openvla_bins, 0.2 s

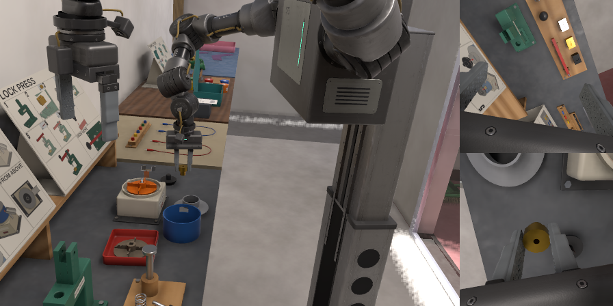R -153 47 1373, -7 92 38, -98 0 -18, 29. L -215 -48 635, -7 92 39, 73 31 -60, 110. Base. Camera 685, 7 -92 -39

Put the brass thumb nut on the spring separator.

117 106 105 130 111 122 52 128 128 128 128 128 128 255 128 128 128
